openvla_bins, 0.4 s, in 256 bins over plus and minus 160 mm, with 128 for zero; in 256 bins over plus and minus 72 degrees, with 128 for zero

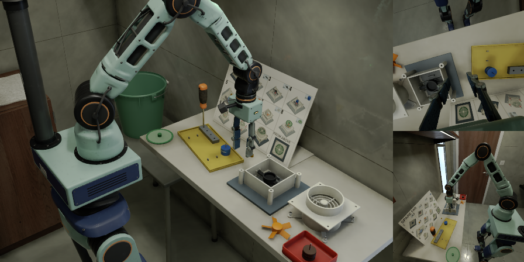R 156 53 1480, 1 85 53, -62 -41 67, 50. Base. Camera 955, 0 -84 -54

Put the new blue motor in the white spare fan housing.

100 96 187 128 128 128 92 128 128 128
